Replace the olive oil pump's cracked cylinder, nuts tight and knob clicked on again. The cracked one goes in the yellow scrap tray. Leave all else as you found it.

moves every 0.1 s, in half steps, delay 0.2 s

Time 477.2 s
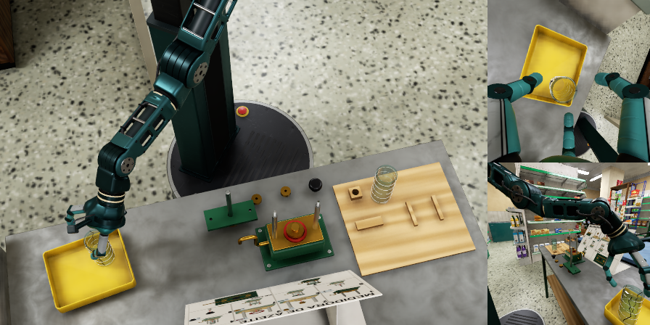C561 R400877415455589494482498598094t500445652i548528652m453527652e458813489

R500456500e501456499
R501458501e501456499
R501456501e501456499
R500454500e500456500
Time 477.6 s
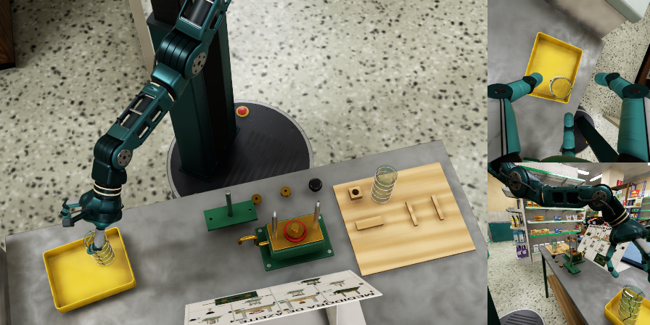C561 R399868414455589494482497598094t500445652i548528652m453527652e458804489

R500456500e501456499
R500460500e500454497
R500470500e498450496
R500482500e498464496
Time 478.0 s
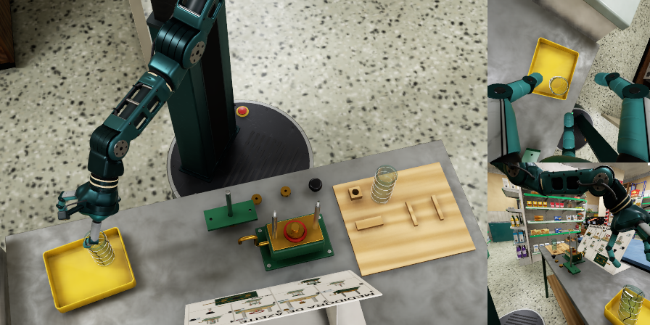C561 R400858415455589494482497598094t500445652i548528652m453527652e458792489

hold
hold
hold
hold
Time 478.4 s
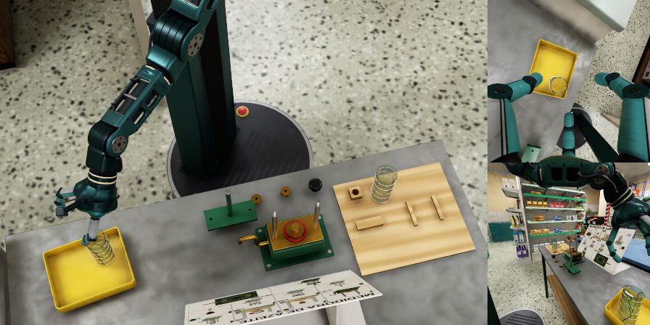C561 R400856415455589494482497598094t500445652i548528652m453527652e458787488

R509474503499496501500
R520450505497492500500
R541446511493486502500
R560454518490480502500
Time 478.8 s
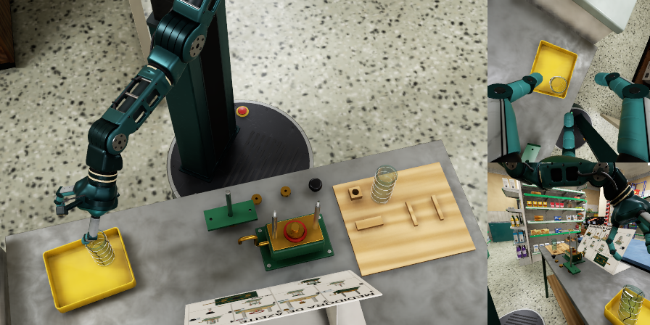C561 R401851415455589492479498598094t500445652i548528652m453527652e460792492

R579464524487476502500
R589474525484470499500
R596486526483466501500
R599492526483466501500
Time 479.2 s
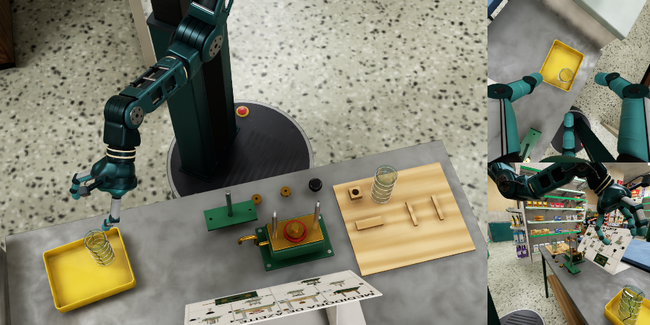C561 R416843419457587476463507593094t500445652i548528652m453527652e469807504

R601494526483466501500
R601494526483466501500
R600496527482466502500
R601494526483466501500
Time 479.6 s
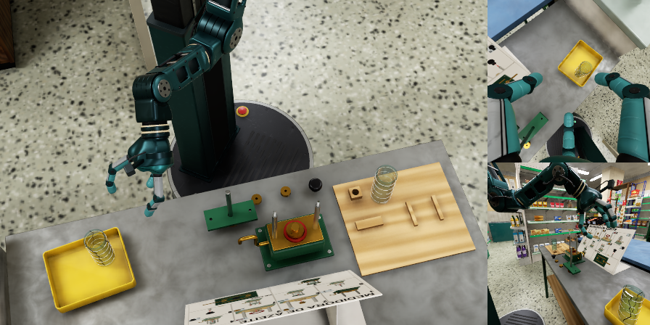C561 R437841424465582456441518579094t500445652i548528652m453527652e480817518

R604494526484466499500
R606496527487466499500
R607498526490468499500t500501501
R608496524494470500500
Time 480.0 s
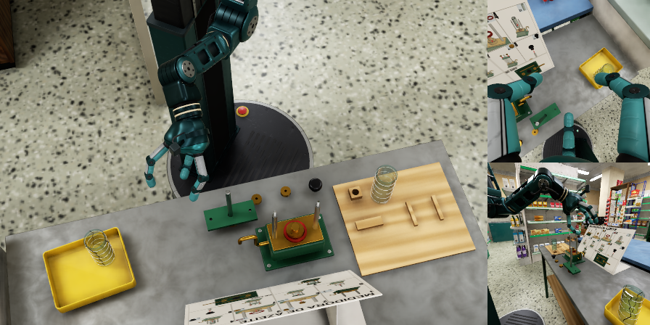C561 R457840429475577441426525563094t500445652i548528652m453527652e486821527

R608498524497472500500i499500500
R608500524501476499500
R608500524507478498500t500501499i497498500m503498500
R608500524511480500500t500505499i492496500m508496500
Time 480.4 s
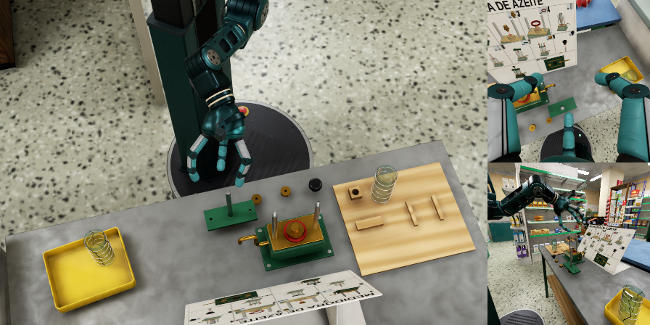C561 R483839435489574434414526543093t500445653i548527652m453527652e494823539

R607500523514484499500t500501500i499499501m501499501
R608502521517486499500
R610504523521486501500t500500501i502501500m498501500
R608504521524488501500t500501500
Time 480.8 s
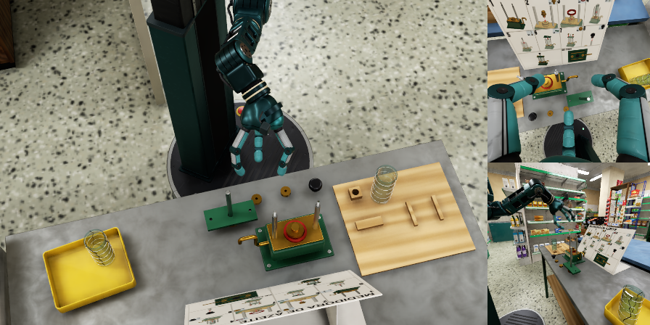C561 R506840440497581441409522535087t500447652i544526653m456526653e496823541

R610504520527490500500i499499500m501499500
R610506520530492500500t500505499i493496499m506496499
R610506520530492500500t500501500i499499500m501499500
R610506520530490500500t500505500i494497500m506497500
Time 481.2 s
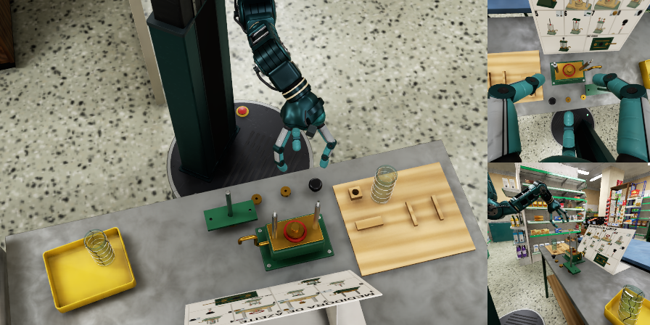C561 R526841444499589455406515532086t500448653i544526652m456526653e498823535

R610506520528490502500t500501500i501500500m499500500
R610506520528490502500
R608512521527490500500t500501500i501500500m499500500
R607524520528490499500t500501500
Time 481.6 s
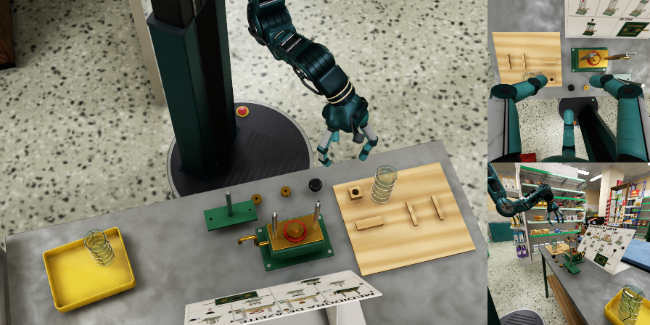C561 R549842449499597474404507529078t500452652i540523652m460523652e507820524

R595542518525490499500i498499500m502499500
R583564514520492499500t500505499i493496499m507496499
R563584512515494498500t500501500i499500500m501500500
R541596508510496498500
